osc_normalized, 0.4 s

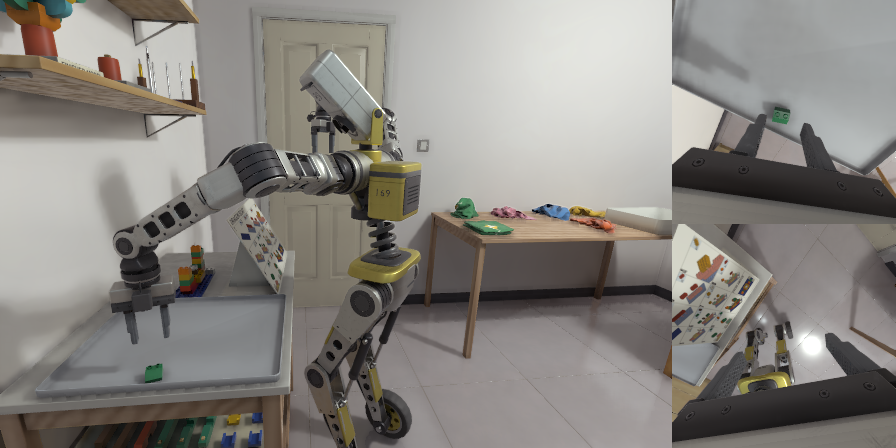R 345 -205 466, 0 0 -100, 0 -100 0, 110. L 211 632 98, 0 -1 -100, -56 -83 1, 48. Base. Camera -447 936 503, 52 -82 -25, -84 -54 1

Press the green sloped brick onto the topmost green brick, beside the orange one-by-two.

[0.000, 0.000, 0.000, 0.000, 0.000, 0.000, -1.00, -0.075, 0.073, -0.217, 0.011, -0.003, 0.017, 0.12, 0.000, 0.000, 0.000]
